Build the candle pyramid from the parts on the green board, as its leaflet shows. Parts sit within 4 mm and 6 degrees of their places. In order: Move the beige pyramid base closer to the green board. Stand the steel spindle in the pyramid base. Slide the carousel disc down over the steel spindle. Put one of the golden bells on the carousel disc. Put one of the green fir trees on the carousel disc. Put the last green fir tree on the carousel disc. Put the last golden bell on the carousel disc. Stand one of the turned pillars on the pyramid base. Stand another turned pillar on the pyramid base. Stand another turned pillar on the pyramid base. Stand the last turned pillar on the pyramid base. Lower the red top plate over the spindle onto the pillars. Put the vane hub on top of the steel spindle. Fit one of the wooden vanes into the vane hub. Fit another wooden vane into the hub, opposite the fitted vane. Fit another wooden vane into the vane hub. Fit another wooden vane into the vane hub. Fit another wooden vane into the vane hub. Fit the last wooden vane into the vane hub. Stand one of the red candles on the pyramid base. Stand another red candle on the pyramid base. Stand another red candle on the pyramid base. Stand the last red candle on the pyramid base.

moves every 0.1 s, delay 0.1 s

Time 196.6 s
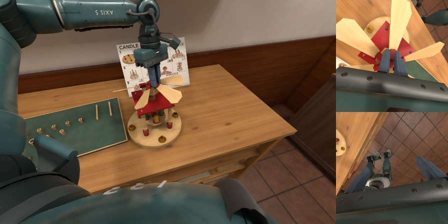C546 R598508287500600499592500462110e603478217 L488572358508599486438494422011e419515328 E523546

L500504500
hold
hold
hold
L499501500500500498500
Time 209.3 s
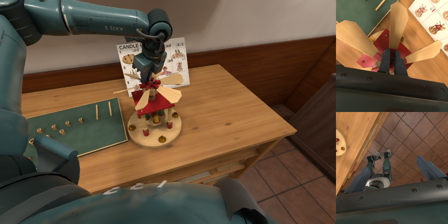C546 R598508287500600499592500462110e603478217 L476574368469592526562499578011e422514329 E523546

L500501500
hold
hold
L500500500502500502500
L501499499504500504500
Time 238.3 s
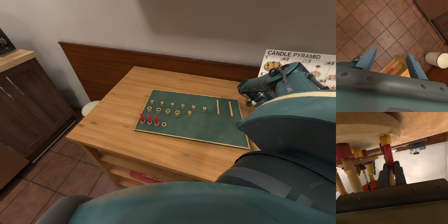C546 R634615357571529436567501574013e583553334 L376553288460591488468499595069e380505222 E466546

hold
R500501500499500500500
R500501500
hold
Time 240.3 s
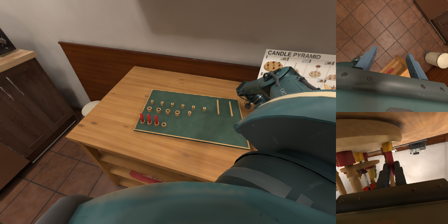C546 R634618356571528435567501574013e581557334 L376553288460591488468499595069e380505221 E466546

R500503500
hold
hold
R500503500500499500500
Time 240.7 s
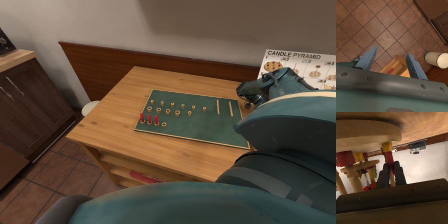C546 R634618356571528435567501574013e580557334 L376553288460591488468499595069e380505222 E466546

R500502500
hold
R500501500500500500500
hold
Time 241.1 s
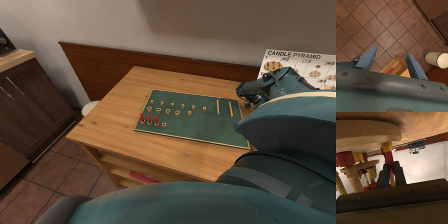C546 R634618356572527436567500575013e581557334 L376553288460591488468499595069e380505222 E466546

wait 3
R500501500500500500512
hold
R501500500
hold
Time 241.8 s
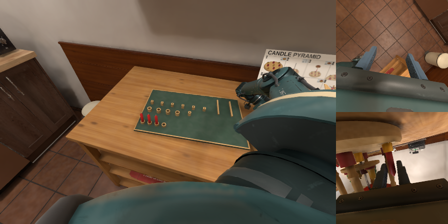C546 R634618356572527436566500575025e580557334 L376553288460591488468499595069e380505221 E466546

hold
R494497506
R484494514
R473495515502498505500
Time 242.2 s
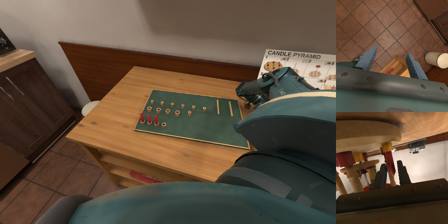C546 R633618357572527436567500575025e580557335 L376553288460591488468499595069e380505221 E466546

R465499511505495511500
R459501507508493515500
R452504505510490520500
R443506504512488524503
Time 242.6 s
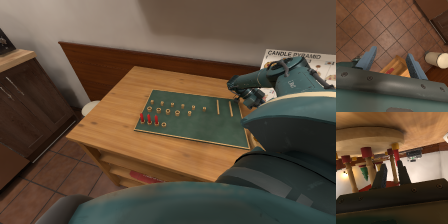C546 R618617363571541443561504579025e583548334 L376553288460591488468499595069e380505222 E466546

R437506503513488527500
R434506503514487528500
R432506503513487529500
R429505502512487531500
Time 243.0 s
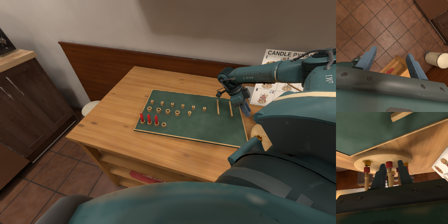C546 R592619364557576468542507591028e595541326 L376553288460591488468499595069e380505222 E466546

R430504502510487531500
R428504502508487532500
R426503501505487532500
R426501499503487532500
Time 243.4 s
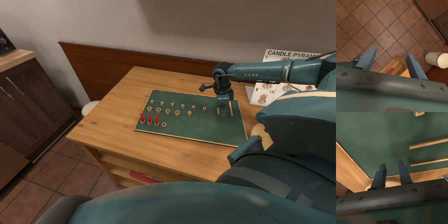C546 R560620365520597490519506598028e599540322 L376553288460591488468499595069e380505222 E466546

R426500499501487533500
R428500498499487533500e490499512
R428499498499486533500
R429497498499486533500
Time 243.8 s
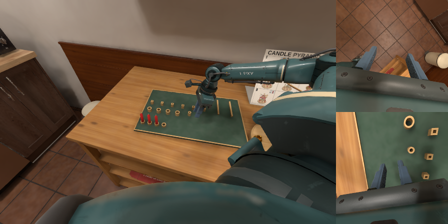C546 R528620364474596491496508600028e597540325 L376553288460591488468499595069e380505221 E466546

R432497497498487532500
R438497498498488529500
R451498498498491523500
R468499499499494516500
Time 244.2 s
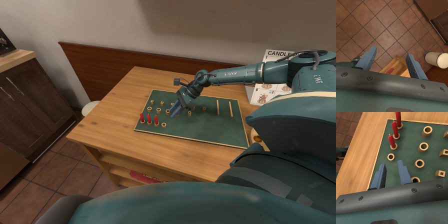C546 R499618363436574480473503596028e587545332 L376554288460591488468499595069e380505221 E466546

R484500500500497508500
hold
hold
hold
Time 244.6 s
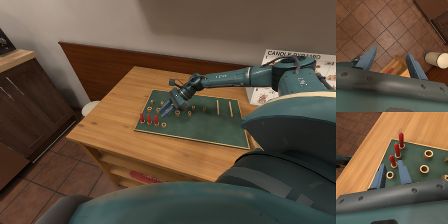C546 R490618363428564475468500595028e582549335 L376554288460591488468499595069e380505221 E466546

hold
R490505497
R481509494
R479513493
R483514494
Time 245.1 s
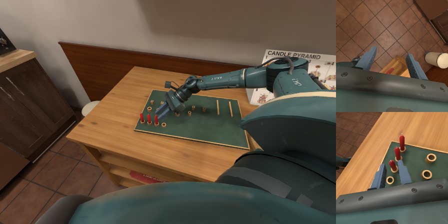C546 R485620361427564475468500595028e580550336 L376554288460591488468499595069e380505221 E466546

R490509496
R497503499
hold
R500500500500500500482
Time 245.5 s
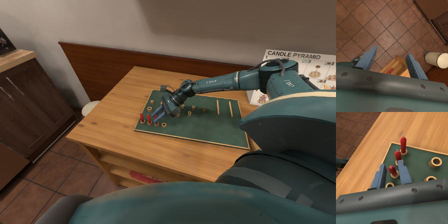C546 R481624360428564475468500595028e576552338 L376554288460591488468499595069e380505221 E466546

hold
hold
hold
hold
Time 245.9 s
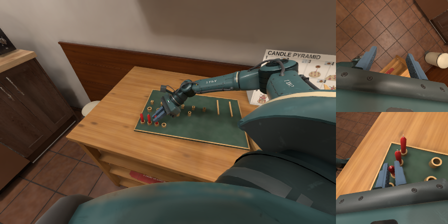C546 R481624360428564475468500595013e576552338 L376554288460591488468499595069e380505221 E466546

hold
R500490500500500500497
R502481499500498500497e505487500
R514479495500489500506
R528481490500480500500
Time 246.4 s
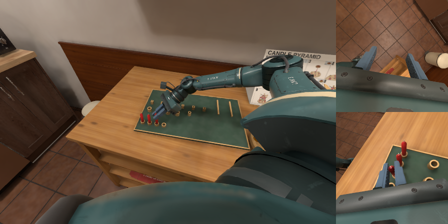C546 R482618359428564473465500593013e577549338 L376553288460591488468499595069e380505221 E466546

R539486487500472500500
R545490485499467500500
R548491485499465500500
R549490485500465500500
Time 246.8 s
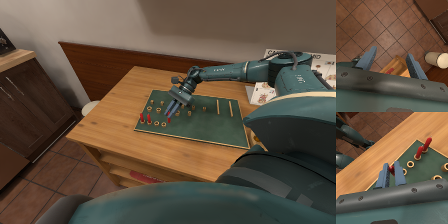C546 R500612354446564445428500570013e580547337 L376553288460591488468499595069e380505221 E466546

R550491485500465500500
R552492486500464499500
R551493487499464499500
R551494489499465500500
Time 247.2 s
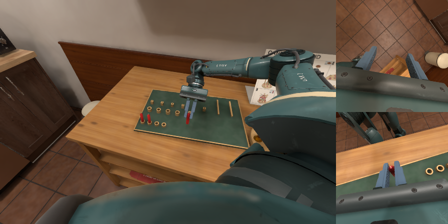C546 R522608347481564426403499524013e580545337 L376553288460591488468499595069e380505221 E466546

R551496489500465500500
R551497490500464499500e509493495
R552499491500464499500e512493493
R551500492500464500500e516495490
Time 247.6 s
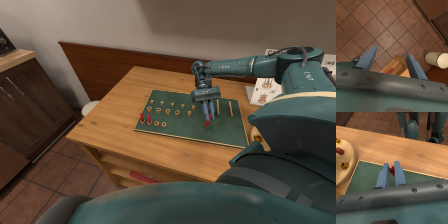C546 R545606343522564427404499471013e582543335 L376553288460591488468499595069e380505221 E466546

R551502493500465500500e518497488
R551503493500465499500e521496485
R549505494500465499500e523496482
R548506495500465500500e526497477
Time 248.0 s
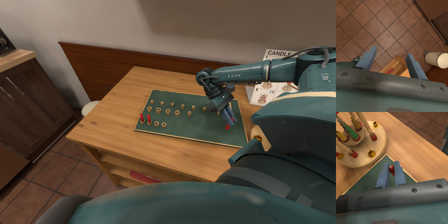C546 R567607339557564448433500426013e591541330 L376553288460591488468499595069e380505221 E466546

R547506496499466500500
R547507496500466500500
R546507496500466500500
R542506496500467500500
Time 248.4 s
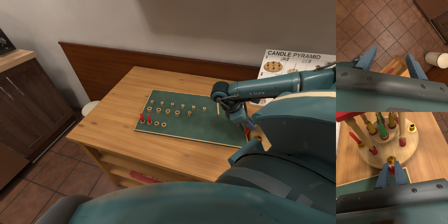C546 R588611337574565483479499402013e604541317 L376554288460591488468499595069e380505221 E466546

R532505498500474499500
R521503499500483499500
R510501500500491500500
hold
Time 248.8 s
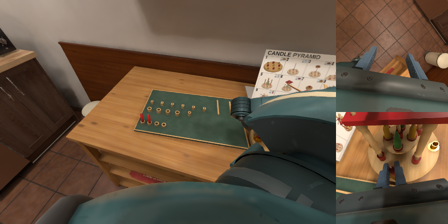C546 R601612336576564509513499401013e614538300 L376554288460591488468499595069e380505221 E466546

hold
hold
R501501501
R502504501501500501500
R502505501501500503500
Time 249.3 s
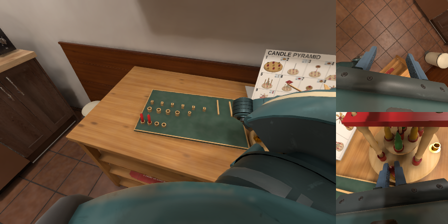C546 R601612336576564510514499401013e614537299 L376554288460591488468499595069e380505221 E466546

R502505500500500503500
R502505500
R501506500
R499506501
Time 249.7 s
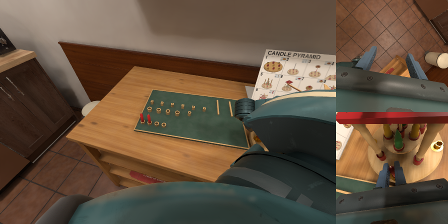C546 R602615337574567511514500401013e615537298 L376554288460591488468499595069e380505221 E466546

R499505500
R500505500
R500506500
R500505500
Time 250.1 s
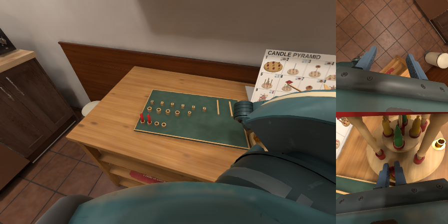C546 R602617337574567511514500401013e614537299 L376554288460591488468499595069e380505221 E466546

hold
R500502500
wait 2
R500501500
R500501500500500501512
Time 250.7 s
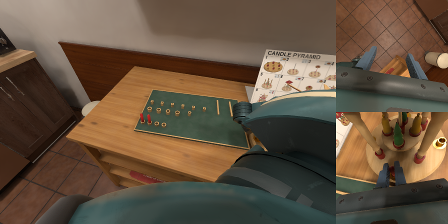C546 R602618337574566511514500401013e614538301 L376554288460591488468499595069e380505222 E466546

hold
hold
hold
R499498500
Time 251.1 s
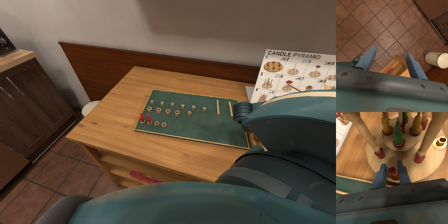C546 R602618337574567511514500401025e614537300 L376554288460591488468499595069e380505221 E466546

R491491499
R480485498500500502500
R465488502499500510500
R454497507498501519500
